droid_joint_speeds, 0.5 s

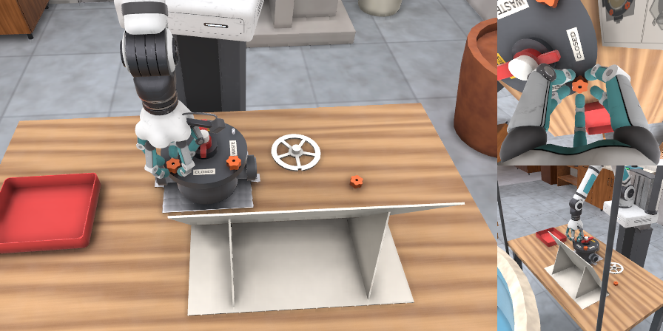R joints -15 25 122 0 34 70, 488 113 131, 0 0 -100, 57 -82 0, 37, tips 0 -26 146, 25 -9 147, 15 22 146, -16 21 146, -25 -8 146. Torso joints 726. Camera 969 345 724, -64 -11 -76, -17 99 1

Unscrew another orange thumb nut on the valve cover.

[0.00, 0.02, -0.01, -0.01, 0.01, 1.92, 0.77, 0.000, 0.003, 0.000, -0.004, 0.001, 0.000, -0.001, -0.002, 0.000, 0.003, -0.003, 0.000, 0.002, 0.001, 0.001, 0.000]
